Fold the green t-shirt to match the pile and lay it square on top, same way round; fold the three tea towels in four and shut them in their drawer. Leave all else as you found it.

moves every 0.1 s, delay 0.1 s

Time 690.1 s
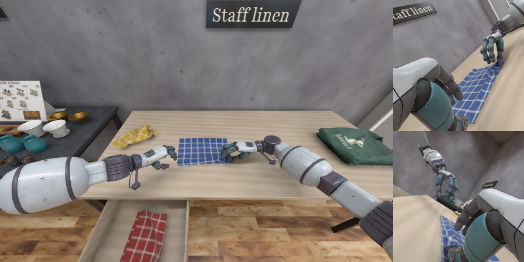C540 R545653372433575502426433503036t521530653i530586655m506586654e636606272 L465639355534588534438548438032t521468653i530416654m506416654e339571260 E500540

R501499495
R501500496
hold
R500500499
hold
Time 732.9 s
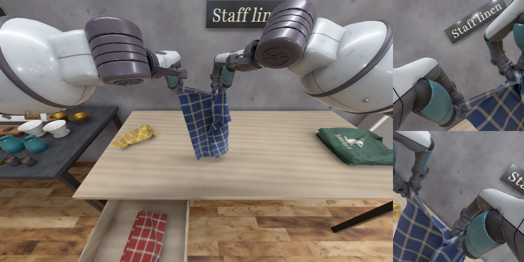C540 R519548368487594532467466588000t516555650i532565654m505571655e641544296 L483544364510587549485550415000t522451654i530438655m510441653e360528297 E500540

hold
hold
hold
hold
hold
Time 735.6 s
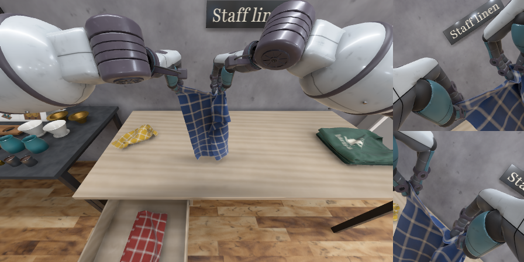C540 R519548368488594532467466588000t516555650i533566654m505571656e640544296 L483544364509587549485550415000t522451654i530438655m510441653e360528297 E500540

R499501501t506487503i497508501m501502499
R499501501t506489503i498504501m500500499
R498501500t503489502i498506501m500504500
R497500500t500493500i500507500m500506500
R498500500t499492500i500509500m500509501
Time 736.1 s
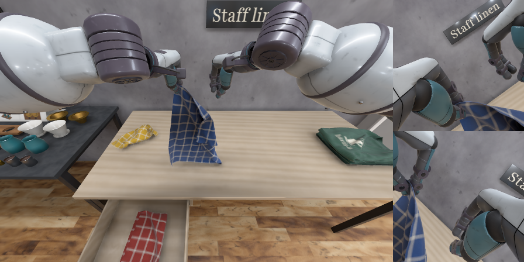C540 R518548368489594532467466588015t523540654i529575655m506575654e639544297 L482544364509587549485550415000t522451654i530438655m510441653e359528297 E500540

Rt499492500i501509500m500510501
Rm500506500
hold
hold
hold
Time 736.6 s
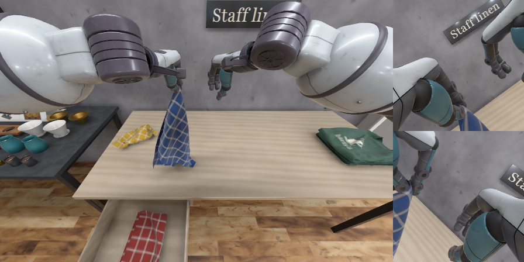C540 R518548368489594532467466588032t521532654i530584655m506584655e639544297 L482544364509587549485550415000t522451654i530438655m510441653e359528297 E500540

hold
R508496500 L502498500
R517491499e512493487 L503496500
R527488498 L506494499
R533489496500500501500 L507493499
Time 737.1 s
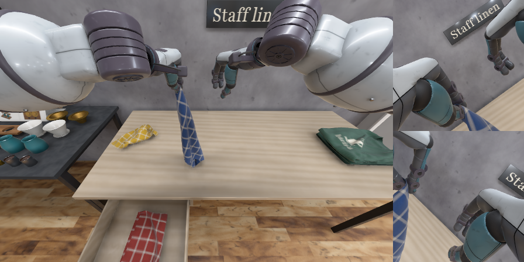C540 R524545367489594532467466588032t521532654i530584655m506584655e644542292 L484542364509587549485550415000t522451654i530438655m510441653e361527297 E500540

R537495493498500505500 L508491499e507491505
R539503491497501510500 L509490500e508490506
R540513490497501513500 L510489500e509491507
R540521489496501515500 L511489500e510491508
R537525489496501516500 L510488500
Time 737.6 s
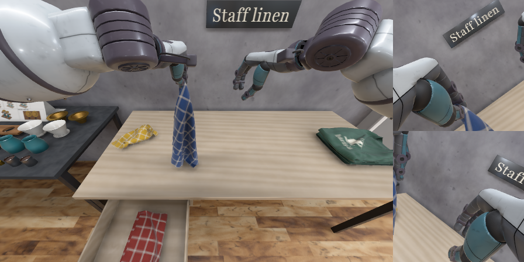C540 R544548363473592528475465590032t521532654i530584655m506584655e660546267 L488537364509587549485550415000t522451654i530438655m510441653e365522301 E500540

R532526490496501515500 L508489500
R523522492497500513500 L506491500
R515519495499498511500 L504494500
R508515497504494505500 L502496500
R505513498508491499500 L502497501
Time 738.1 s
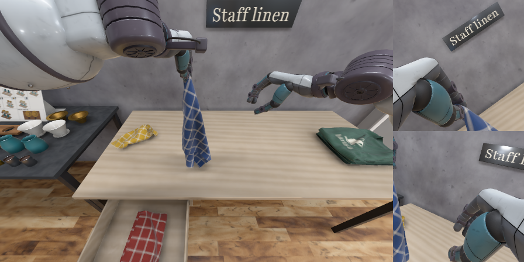C540 R555559359454585525479461590032t521532654i530584655m506584655e669547244 L491532363509587549485550415000t522451654i530438655m510441653e368519303 E500540

R504512498510489497500 L502498501
R504512498510489496500 L502498500499501501500
R503512497510489496500 L502498500
R503511497510489496500 L502497500
R503511498510489497500 L502498500
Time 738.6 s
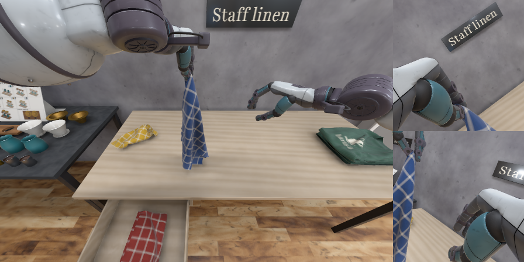C540 R557565357454583532458448575032t521532654i530584655m506584655e670547237 L493531364509587548484549414000t522451654i530438655m510441653e369518304 E500540

R503510498511488497500 L502498500499501500500
R503511498511488496500 L502498501
R503511498510489496500
R503511498510489496500 L501498500500501500500
R503510498511489496500 L502498500
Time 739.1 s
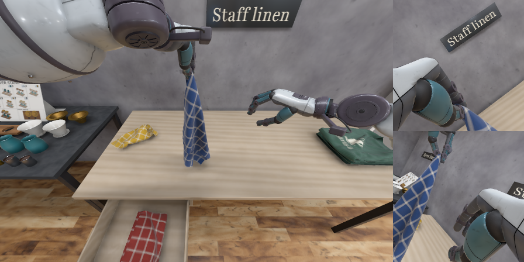C540 R558571357453579539441439553032t521532654i530584655m506584655e671548234 L494530364510588547483548414000t522451654i530438655m510441653e370518304 E500540

R502509497511489496500 L502498500
R502509498510489496500 L502499500499501500500
R502509498510488496500 L502499500
R502509498511488496500 L501499500
R502509498511489497500 L501499500
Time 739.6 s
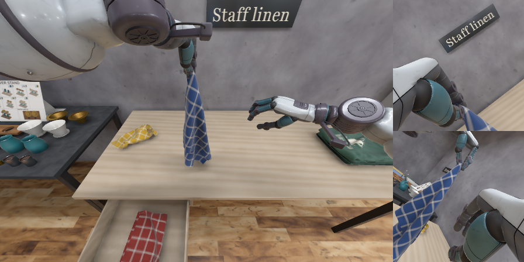C540 R560576356450575545428436527032t521532654i530584655m506584655e670551234 L494529364510588546482547414000t522451654i530438655m510441653e370518305 E500540

R502509498511489497500e499505503 L501498500499501501500
R502508498511489496500 L502498500
R501507498511489496500
R501510498510489496500 L501500500
R501508498510489496500 L501499500499501500500
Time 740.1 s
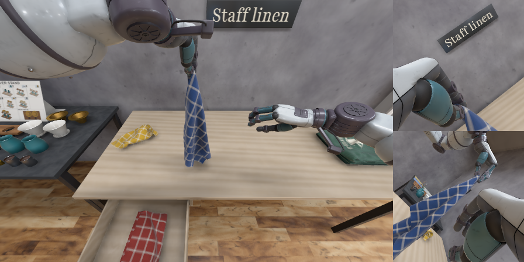C540 R560580355446568549421439498032t521532654i530584655m506584655e670555236 L495529364510589545481546414000t522451654i530438655m510441653e371517305 E500540

R502507498510489496500 L501498500
R501506498510489496500 L501499500
R501507498510489495500 L501499500
R501507498510489495500 L501499500499501500500
R501506498510489496500
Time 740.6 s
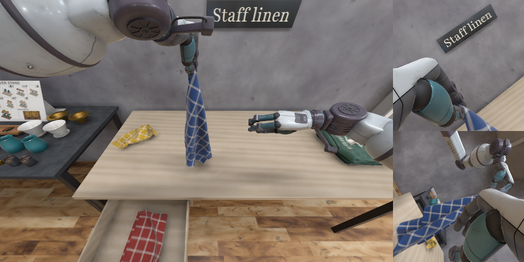C540 R561584354441563550420448471032t521532654i530584655m506584655e668560240 L496528364510589544480545413000t522451654i530438655m510441653e371517305 E500540

R501506498510489496500
R500506498511489496500 L501499500
R500505498510489496500 L501499500499501500500
R500504497510489496500
R500504497510489496500e497503509
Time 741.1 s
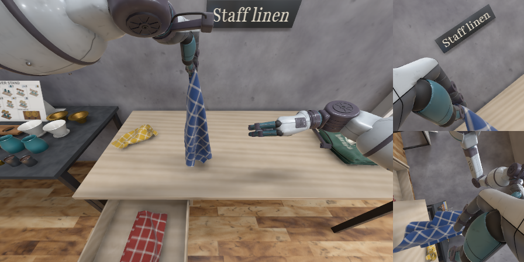C540 R561586352435557550425462446032t521532654i530584655m506584655e666564244 L496528364511590543479544413000t522451654i530438655m510441653e371517305 E500540

R500504497510489495500 L500499500
R500503497510489495500 L500499500499501501500
R499504497510489496500
R499503498511490496500
R499502498511490496500
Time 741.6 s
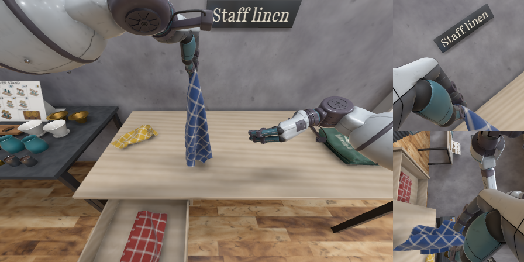C540 R560588351430553548436481426032t521532654i530584655m506584655e665567248 L496528364510590542478543413000t522451653i530438655m510441653e371517305 E500540

R499501497510489496500 L500499500499501500500
R499501496509490496500
R499501497508492496500
R499501498506494497500
R499500498504495498500 L501500500
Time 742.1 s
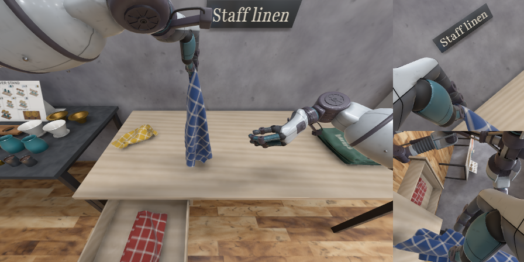C540 R560589349425550544448498414032t521532654i530584655m506584655e663568252 L496528364511590541477543412000t522451653i530438655m510441653e371517305 E500540

R500500499
R500500500
hold
hold
R500500500497502501500 L499500500500503500500
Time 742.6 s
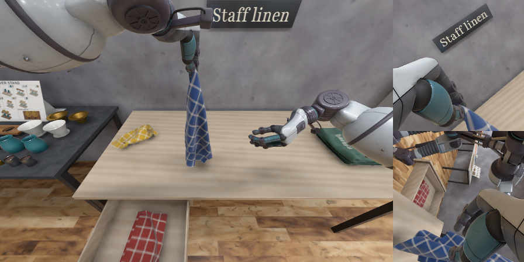C540 R559588349425550543450500413032t521532654i530584655m506584655e663569253 L496528364511591541477543412000t522451653i530438655m510441653e371517305 E500540

R501500501495503503500 L499500499500505500500
R502500501492505504500e502498496 L499500499500507500500
R502501501489506505500 L499500499500509500500e488505491
R503501502488507506500 L499500500500511500500
R502501502487507506500 L499499499500512500500
